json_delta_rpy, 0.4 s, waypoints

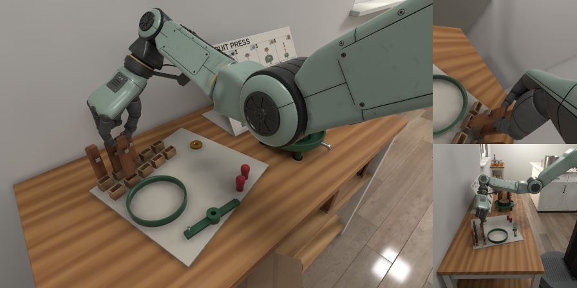R 748 112 171, 25 9 -96, -16 99 5, 9, tips 19 36 148, 21 75 150, 8 53 78, -14 50 70. Base. Camera 231 245 518, 60 -51 -61, -66 -75 -1

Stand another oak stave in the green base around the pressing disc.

{"arm": {"position": {"x": -8.1, "y": -31.4, "z": 45.8}, "rotation": {"roll": 0.4, "pitch": 0.4, "yaw": -17.0}, "grip": 0.00, "thumb": {"thumb_x": 2.0, "thumb_y": 18.6, "thumb_z": -5.8}, "index": {"index_x": 2.9, "index_y": -17.1, "index_z": -5.3}, "middle": {"middle_x": 0.0, "middle_y": 1.0, "middle_z": -2.6}, "ring": {"ring_x": 0.0, "ring_y": 1.2, "ring_z": -2.5}}, "base": {"forward": -0.1, "left": 0.0, "turn_left": 0.0}}
